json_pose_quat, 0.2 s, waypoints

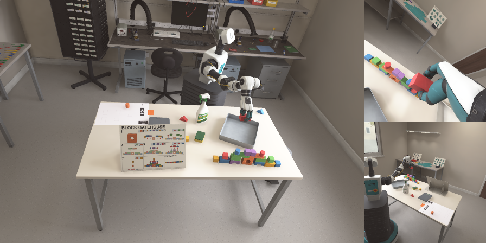R 592 -615 344, 0 0 -100, 65 -76 0, 31, tips 15 23 124, 24 68 125, 7 69 125, -10 43 56, -22 42 51. Base. Camera 883 -1877 1256, -40 66 -63, 81 58 10
{"arm": {"position": [0.592, -0.615, 0.344], "rotation": [0.001, -0.939, -0.344, 0.002], "gripper": 0.031, "thumb": [0.015, 0.023, 0.124], "index": [0.024, 0.068, 0.125], "middle": [0.007, 0.069, 0.125], "ring": [-0.010, 0.043, 0.056], "little": [-0.022, 0.042, 0.051]}, "base": [0.000, 0.000, 0.000]}

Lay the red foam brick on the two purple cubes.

{"arm": {"position": [0.591, -0.614, 0.344], "rotation": [-0.003, -0.937, -0.349, 0.003], "gripper": 0.017, "thumb": [0.016, 0.033, 0.122], "index": [0.023, 0.063, 0.124], "middle": [0.006, 0.064, 0.123], "ring": [-0.011, 0.042, 0.056], "little": [-0.021, 0.041, 0.051]}, "base": [0.063, 0.007, 0.138]}
